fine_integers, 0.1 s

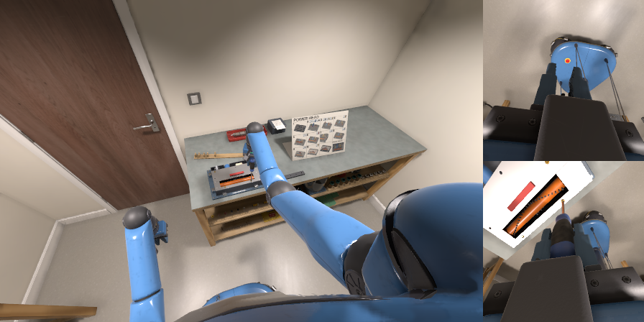R 665 -242 1055, -1 0 -100, -50 -87 1, 30. L 415 235 1005, 0 0 -100, 0 -100 0, 22. Base. Head -16 49. Camera 105 -21 1766, 63 -18 -76, -28 -96 0
66486,-24196,105520,30308,-8097,-67,2981,41462,23453,100479,-31405,26,-44,2186,0,0,0,-2786,8563

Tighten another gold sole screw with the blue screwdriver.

66447,-24170,105568,30314,-8068,-81,9,41471,23458,100500,-31405,26,-49,2186,-2,-1,0,-2780,8564
